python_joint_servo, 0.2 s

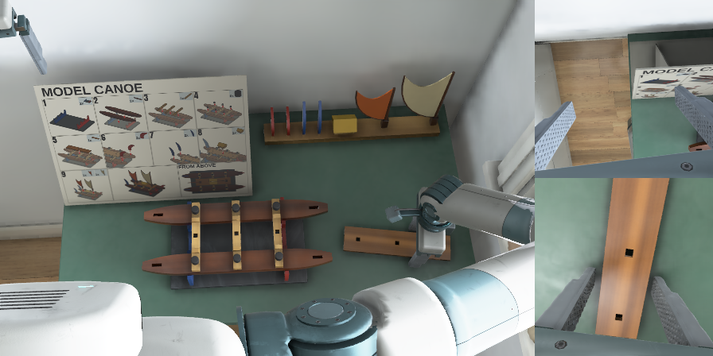R joints 39 72 -90 93 66 -43 -44, 377 -544 13, 0 1 -100, 97 -24 0, 72. L joints 74 30 -67 78 73 -101 44, 711 216 360, 0 0 -100, 0 -100 0, 128. Torso joints 901. Base. Camera -23 -158 1362, 41 -6 -91, -15 -99 0
right.servo_j([0.676, 1.257, -1.578, 1.630, 1.144, -0.746, -0.763])
right.gripper.move(0.072)
left.servo_j([1.297, 0.519, -1.174, 1.363, 1.279, -1.766, 0.767])
left.gripper.move(0.128)
torso.move(0.901)
base.move(0.000, 0.000, 0.000)

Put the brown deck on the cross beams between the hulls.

right.servo_j([0.675, 1.258, -1.577, 1.628, 1.148, -0.745, -0.768])
right.gripper.move(0.038)
